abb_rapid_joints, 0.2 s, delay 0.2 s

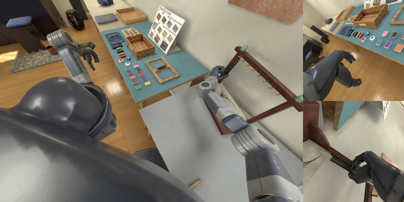R joints -2 61 -76 39 -40 -53 18, 775 -83 218, 68 -73 -1, 73 68 1, 12, tips 15 33 124, 24 60 125, 7 60 125, -10 42 58, -22 42 52. L joints 69 50 -4 81 20 -97 -21, 353 661 242, -1 -1 -100, -81 -59 1, 62, tips 15 -8 124, 24 -85 126, 7 -85 126, -10 -40 66, -22 -39 60. Torso joints 568. Base. Head 34 57. Camera 92 41 675, 45 30 -84, 55 -83 0
T_ROB_R: MoveAbsJ [-2.5,61.1,-76.0,39.1,-39.8,-53.2,18.5], vmax, fine, tool0;
T_ROB_R: g_MoveTo 12.1;
T_ROB_R: Set_thumb [15.4,32.6,124.2];
T_ROB_R: Set_index [23.9,59.6,125.4];
T_ROB_R: Set_middle [6.6,59.8,125.1];
T_ROB_R: Set_ring [-9.7,41.9,57.6];
T_ROB_R: Set_little [-21.8,41.5,52.1];
T_ROB_L: MoveAbsJ [69.1,50.3,-3.7,80.6,20.4,-97.4,-20.9], vmax, fine, tool0;
T_ROB_L: g_MoveTo 62.0;
T_ROB_L: Set_thumb [14.7,-8.2,124.5];
T_ROB_L: Set_index [24.2,-85.0,125.8];
T_ROB_L: Set_middle [6.7,-85.4,125.8];
T_ROB_L: Set_ring [-9.9,-39.9,66.1];
T_ROB_L: Set_little [-21.6,-38.8,59.7];
Set_torso [567.5];
Set_base [0.0,0.0,0.0];
Set_head [33.5,57.3];

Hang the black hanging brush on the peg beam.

T_ROB_R: MoveAbsJ [-2.7,61.0,-76.1,38.4,-40.1,-52.9,19.2], vmax, fine, tool0;
T_ROB_R: g_MoveTo 0.0;
T_ROB_R: Set_thumb [15.6,38.1,122.7];
T_ROB_R: Set_index [23.5,56.6,124.3];
T_ROB_R: Set_middle [6.0,56.8,124.2];
T_ROB_R: Set_ring [-9.9,41.3,58.2];
T_ROB_R: Set_little [-21.2,40.7,52.9];
T_ROB_L: g_MoveTo 62.1;
T_ROB_L: Set_thumb [14.8,-8.9,124.5];
T_ROB_L: Set_index [24.1,-84.3,125.8];
T_ROB_L: Set_middle [6.6,-85.5,125.8];
T_ROB_L: Set_ring [-10.0,-39.9,65.9];
T_ROB_L: Set_little [-21.4,-38.8,59.8];
Set_base [-0.1,0.2,0.0];
